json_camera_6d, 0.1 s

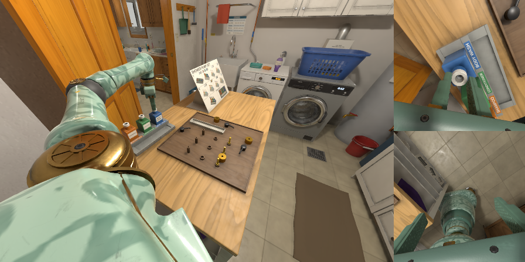R 354 163 162, 0 78 63, 57 52 -64, 110. L -235 -134 716, -1 78 63, 27 61 -75, 25. Base. Head 55 39. Camera 489, 0 -78 -63
{"right": {"position": [0.354, 0.163, 0.162], "rotation": [0.818, -0.364, 0.445, 0.575, 0.516, -0.635], "gripper": 0.110}, "left": {"position": [-0.235, -0.134, 0.716], "rotation": [0.963, -0.159, 0.217, 0.269, 0.609, -0.746], "gripper": 0.025}, "base": [0.000, 0.000, 0.000], "head": [0.959, 0.683]}

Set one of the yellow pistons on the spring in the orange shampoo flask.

{"right": {"position": [0.354, 0.163, 0.162], "rotation": [0.818, -0.364, 0.445, 0.575, 0.516, -0.635], "gripper": 0.110}, "left": {"position": [-0.235, -0.134, 0.716], "rotation": [0.963, -0.161, 0.217, 0.270, 0.609, -0.746], "gripper": 0.025}, "base": [0.000, 0.000, 0.000], "head": [0.959, 0.683]}
